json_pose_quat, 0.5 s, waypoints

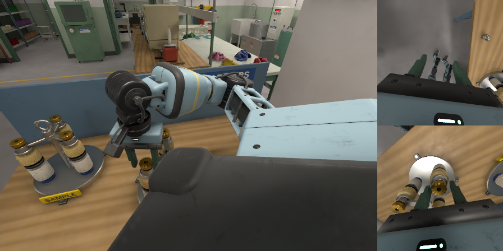R 353 -302 220, 0 0 -100, 92 40 0, 46. L 398 253 316, 0 1 -100, 31 -95 -1, 64. Base. Head -66 38. Camera 124 -79 577, 32 -72 -61, -91 -41 0
{"right": {"position": [0.353, -0.302, 0.220], "rotation": [0.000, 0.550, 0.835, 0.002], "gripper": 0.046}, "left": {"position": [0.398, 0.253, 0.316], "rotation": [0.003, -0.988, -0.156, -0.001], "gripper": 0.064}, "base": [0.000, 0.000, 0.000], "head": [-1.149, 0.660]}

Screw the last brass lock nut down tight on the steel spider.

{"right": {"rotation": [0.001, 0.139, 0.990, 0.001]}}
